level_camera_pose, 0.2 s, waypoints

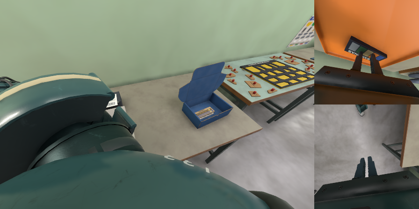R 474 296 -11, 0 100 0, -37 0 93, 9. L -547 525 559, -28 86 43, -84 0 -54, 23. Base. Head 48 46. Camera 557, 0 72 69, 100 0 0
R618574247500600500463500593009 L363631390472586543416500446023 B500500500 E500500

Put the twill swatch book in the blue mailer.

R618574247500600500463500593010 L364632388472587542416500446023
